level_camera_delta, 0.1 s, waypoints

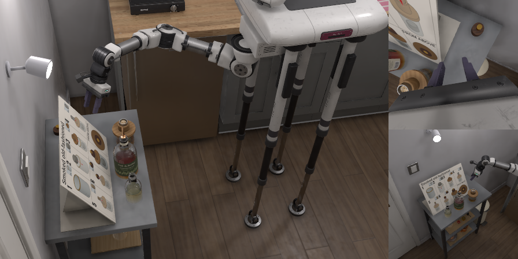R -362 1346 1394, -28 91 -30, -75 -1 66, 42. Base. Camera 1488, 3 72 69, 100 -4 0

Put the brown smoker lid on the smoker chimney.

R422532513485509512500 B500500500
